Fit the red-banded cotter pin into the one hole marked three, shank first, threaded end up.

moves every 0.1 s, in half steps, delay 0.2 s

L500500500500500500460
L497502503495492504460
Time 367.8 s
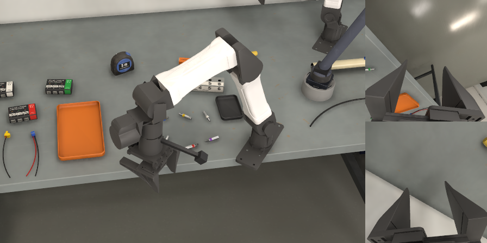C545 R584774681501600498451499413075 L499778478500600499451499413075

L491502508486480513460
L489506520478468520479
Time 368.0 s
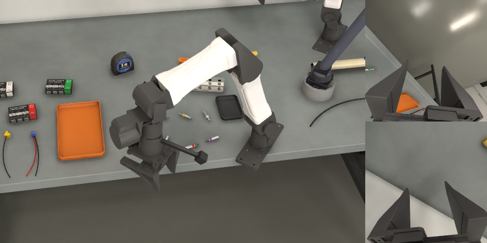C545 R584774681501600498451499413075 L499778478500600499452499413060

L488506533473458527500
L488498547468452536500
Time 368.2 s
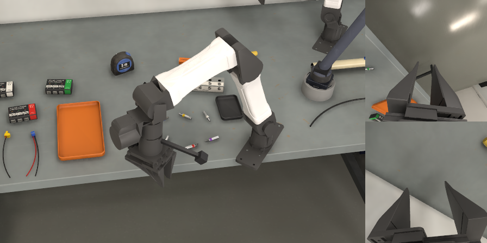C545 R584774681501600498451499413075 L499779478500600499454499411028

L485496552466448543500
L489500559468444547500
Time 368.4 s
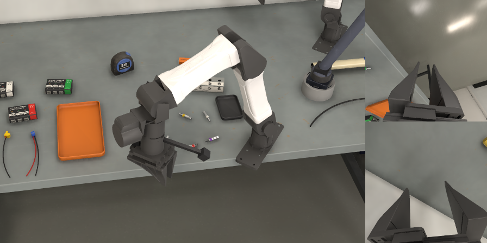C545 R584774681501600498451499413075 L500781481499600496459496409028

L493506564473442549500
L498510571478440551500
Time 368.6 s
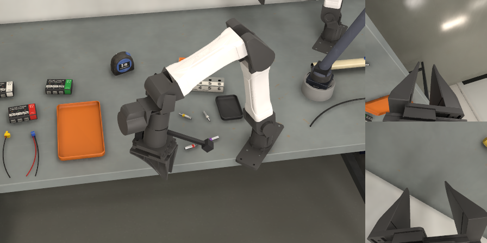C545 R584774681501600498451499413075 L500781487491599488470486406028

L503512573484440553500
L509510577489440555500
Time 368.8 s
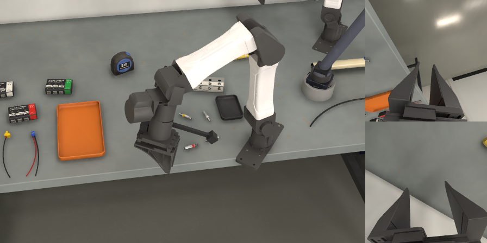C545 R584774681501600498451499413075 L501782492484597481481479404028

L515510581492440558500
L523510584497442558500
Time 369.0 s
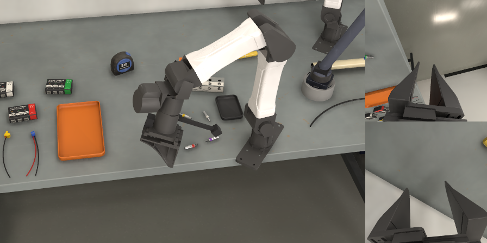C545 R584774681501600498451499413075 L503784498478595477493475403028

L528514586501442558500
L534516583508444558500
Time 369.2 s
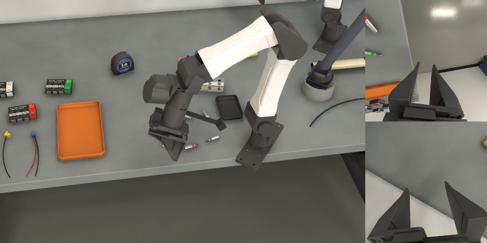C545 R584774681501600498451499413075 L505785505470591473506473404028

L539518581512444558500
L542520578515450555500
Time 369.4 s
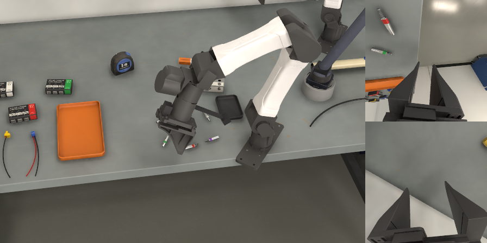C545 R584774681501600498451499413075 L508786512462588470518475405028

L545522574518460551500
L538524562519470544500
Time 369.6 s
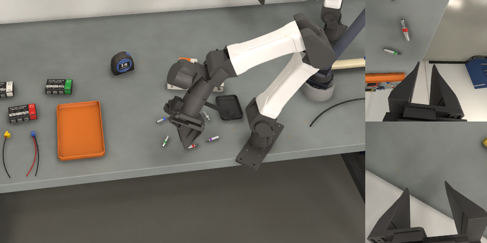C545 R584774681501600498451499413075 L511787516457585469527479406028

L525526544517476540500
L517526525515480530500
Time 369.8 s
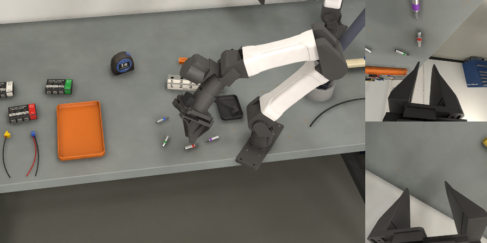C545 R584774681501600498451499413075 L514789523449580469536487407028

L511526510
L505520502506486515500
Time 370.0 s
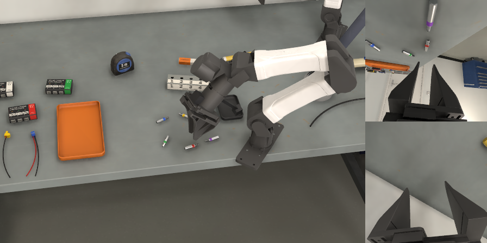C545 R584774681501600498451499413075 L517791528441575471541497409028

L500512500
hold
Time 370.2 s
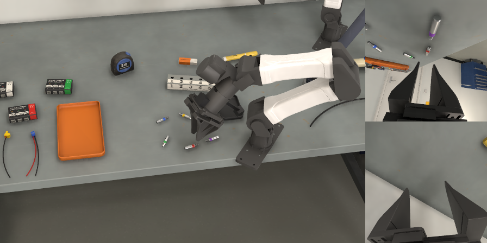C545 R584774681501600498451499413075 L519793529439574471543501410028

hold
hold
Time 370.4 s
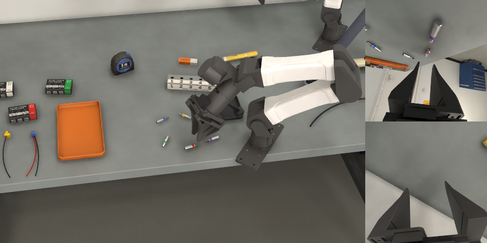C545 R584774681501600498451499413075 L519793529438573471545502411028

L495506498500498504500
L489518500501504502500
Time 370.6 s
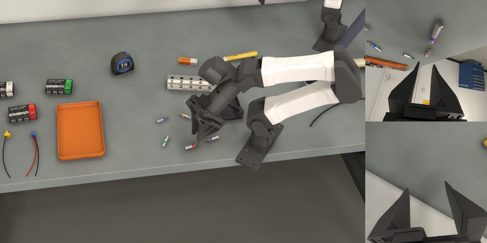C545 R584774681501600498451499413075 L519793529438573471545503411028

L483532501504510498500
L487542499504512494500
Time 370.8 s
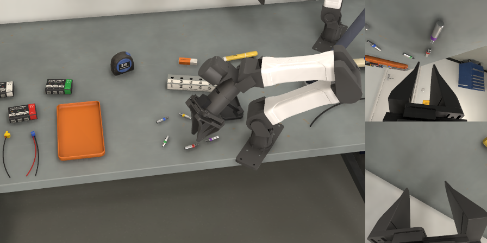C545 R584774681501600498451499413075 L519793529438573471546503411028

L491544500504512494500
L495538504
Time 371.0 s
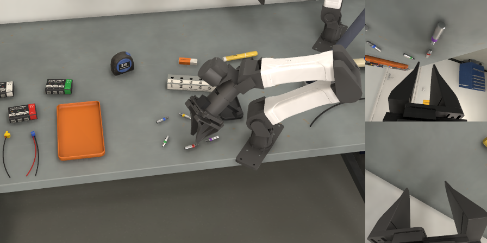C545 R584774681501600498451499413075 L518794529438573471546503411028

L496528506501510497500
L498520505
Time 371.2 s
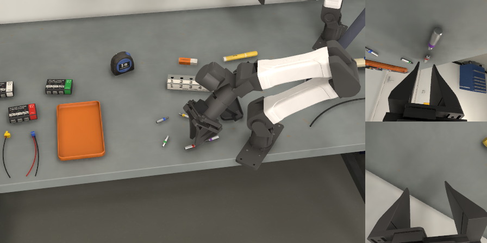C545 R584774681501600498451499413075 L518798528440575472544502410028

L497514503
hold
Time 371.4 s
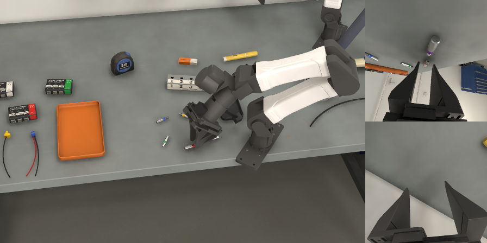C545 R584774681501600498451499413075 L518800528440576474543502410028

hold
hold
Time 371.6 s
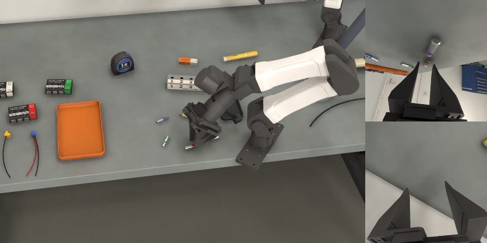C545 R584774681501600498451499413075 L518800528440575474542502409028

hold
L494498501503498501489
L487488501503496503500
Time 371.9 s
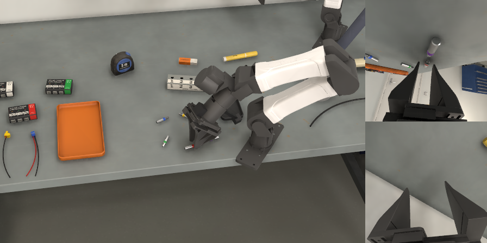C545 R584774681501600498451499413075 L518800528440575474542502409028

L487488499505494502500
hold
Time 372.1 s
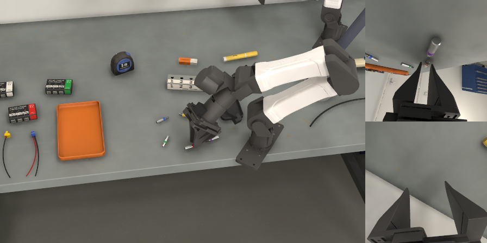C545 R584774681501600498451499413075 L518801528440575474542502409017

L486488502505494502500
L486490504
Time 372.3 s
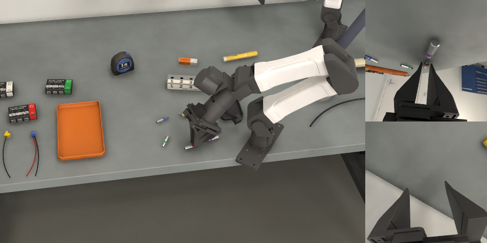C545 R584774681501600498451499413075 L518801528441576473543501410017

L487490506503498503500
hold
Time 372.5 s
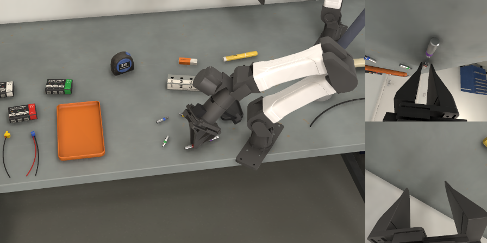C545 R584774681501600498451499413075 L518801528442577473544501410017

hold
L488488503504498505483
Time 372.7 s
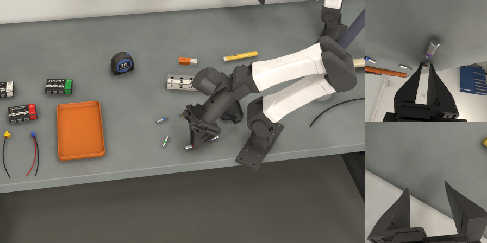C545 R584774681501600498451499413075 L518801528442577473544501410017

hold
hold
hold
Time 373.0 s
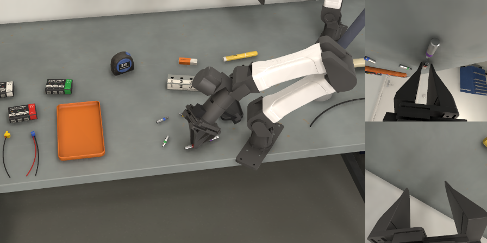C545 R584774681501600498451499413075 L518801528442577473544501410015

hold
hold
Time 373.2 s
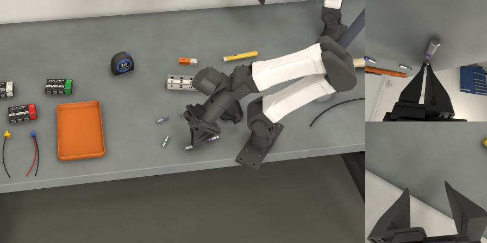C545 R584774681501600498451499413075 L518801528442577473544501410007

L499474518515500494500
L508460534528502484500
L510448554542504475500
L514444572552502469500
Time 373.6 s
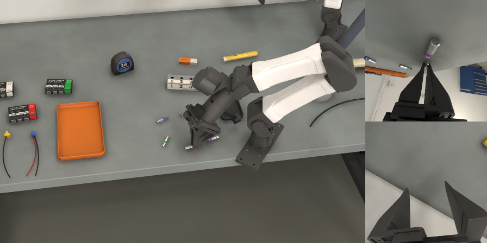C545 R584774681501600498451499413075 L518801528442577473544502410007

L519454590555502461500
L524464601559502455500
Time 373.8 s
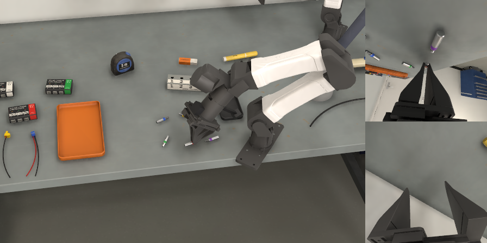C545 R584774681501600498451499413075 L517797530445580478544506410008

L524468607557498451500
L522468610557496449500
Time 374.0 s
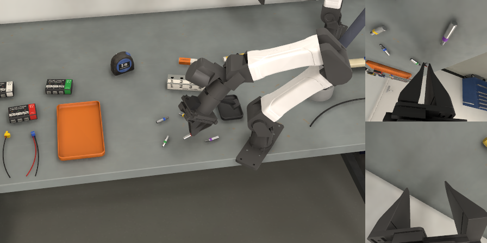C545 R584774681501600498451499413075 L517794533447584485543511411009

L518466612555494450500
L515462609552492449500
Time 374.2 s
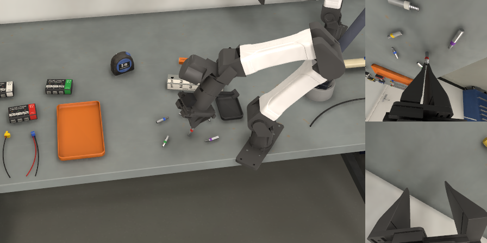C545 R584774681501600498451499413075 L517791540458591497544518412004

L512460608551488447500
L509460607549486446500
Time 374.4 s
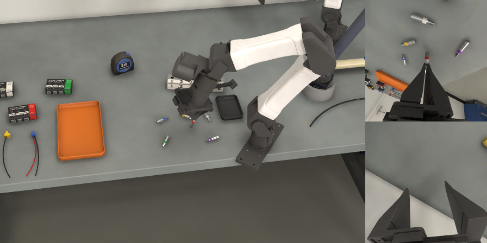C545 R584774681501600498451499413075 L518789547468595508547523414004

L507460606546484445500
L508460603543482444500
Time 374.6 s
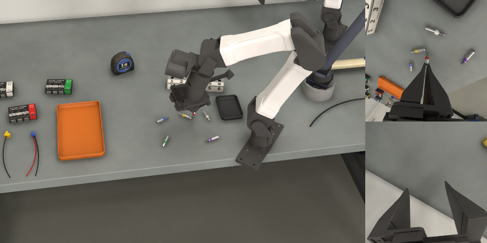C545 R584774681501600498451499413075 L518788553478596517550526417004

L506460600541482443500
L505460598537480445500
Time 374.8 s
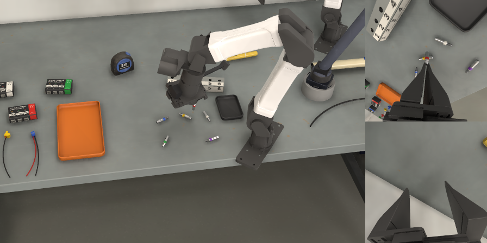C545 R584774681501600498451499413075 L518786560489596525555527421004

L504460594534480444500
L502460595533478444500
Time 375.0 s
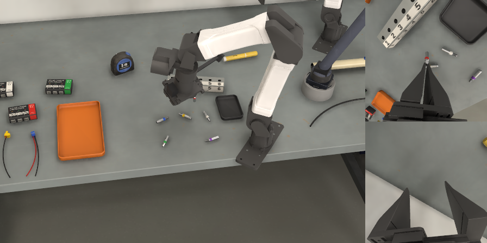C545 R584774681501600498451499413075 L518784566499594533561527425004

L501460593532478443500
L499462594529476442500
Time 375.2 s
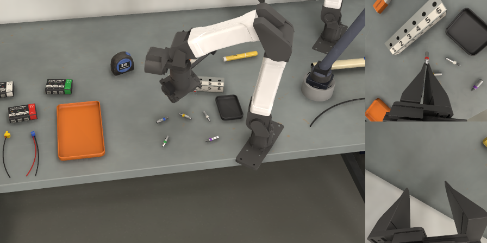C545 R584774681501600498451499413075 L518782571509592539566524429004

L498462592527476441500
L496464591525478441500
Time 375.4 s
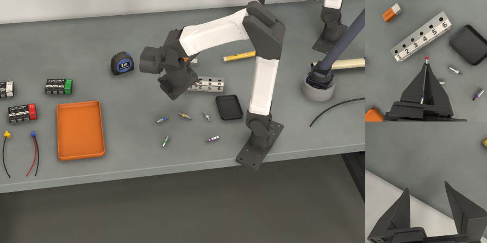C545 R584774681501600498451499413075 L518781577517588545571520433004

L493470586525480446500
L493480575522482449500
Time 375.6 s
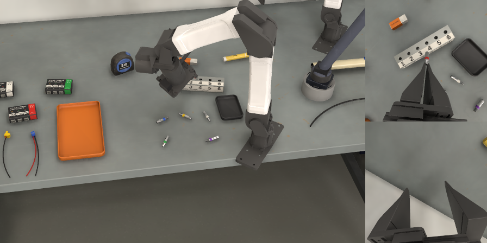C545 R584774681501600498451499413075 L517780581524584549575517436004

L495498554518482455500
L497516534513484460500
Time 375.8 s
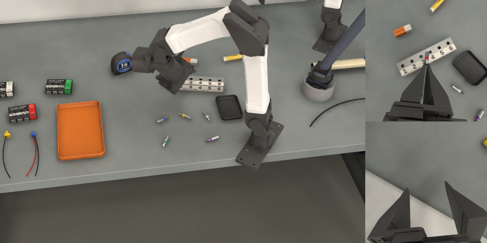C545 R584774681501600498451499413075 L517778587531579553579510439004

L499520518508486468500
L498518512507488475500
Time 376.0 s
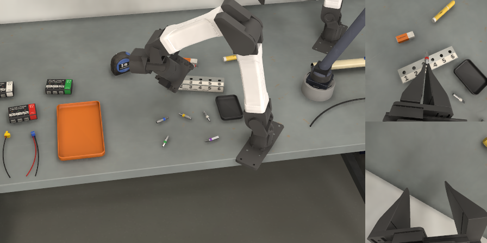C545 R584774681501600498451499413075 L517778592538572558582503442004

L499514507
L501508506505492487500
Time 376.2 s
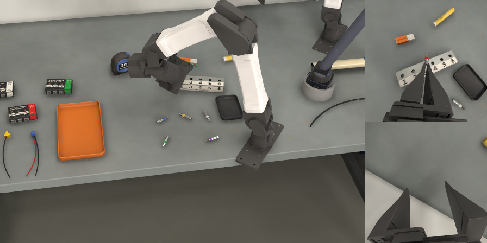C545 R584774681501600498451499413075 L517780593542568560583497445004

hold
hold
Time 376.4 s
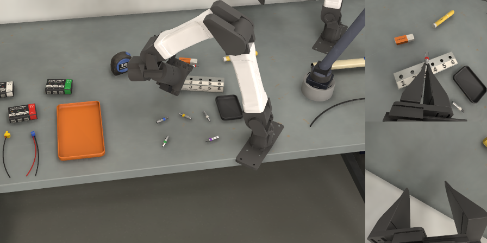C545 R584774681501600498451499413075 L517781594544566561584495446004

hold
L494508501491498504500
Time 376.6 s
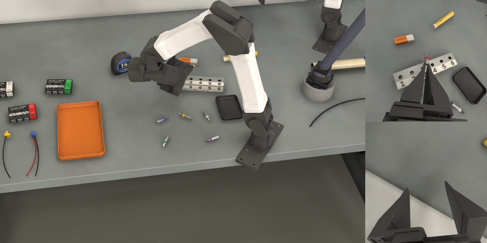C545 R584774681501600498451499413075 L517781594544565562584494446004

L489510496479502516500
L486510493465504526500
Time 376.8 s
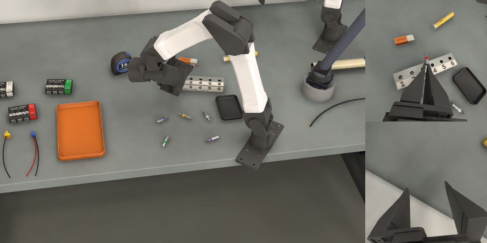C545 R584774681501600498451499413075 L517781594544565562584494447004

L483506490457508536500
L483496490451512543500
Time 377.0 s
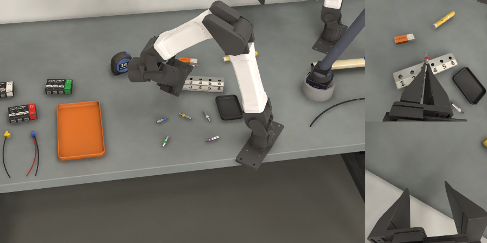C545 R584774681501600498451499413075 L517782594544567560584492447004

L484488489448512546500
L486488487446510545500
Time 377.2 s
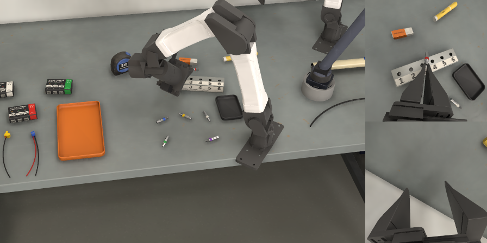C545 R584774681501600498451499413075 L517783593542574553583492445004

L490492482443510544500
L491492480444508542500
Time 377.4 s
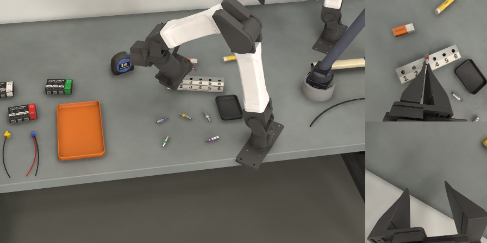C545 R584774681501600498451499413075 L516782593535583544582496443004

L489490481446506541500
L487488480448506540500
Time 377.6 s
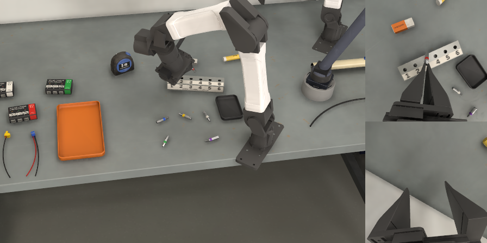C545 R584774681501600498451499413075 L516782593528590533580497440004

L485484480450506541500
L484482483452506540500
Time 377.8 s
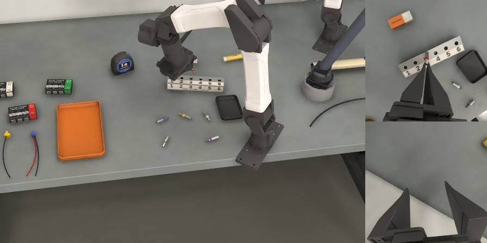C545 R584774681501600498451499413075 L516782593521595522578497438004

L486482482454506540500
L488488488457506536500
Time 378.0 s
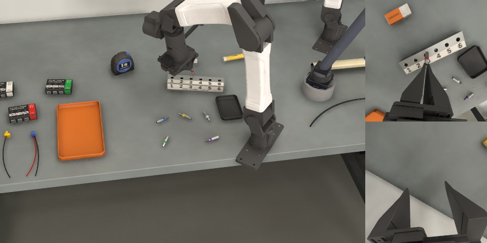C545 R584774681501600498451499413075 L516782592514598512577496436004

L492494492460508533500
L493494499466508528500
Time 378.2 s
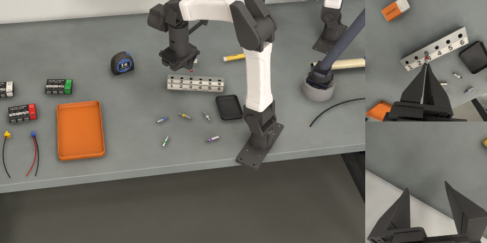C545 R584774681501600498451499413075 L516782592507600502575496434004

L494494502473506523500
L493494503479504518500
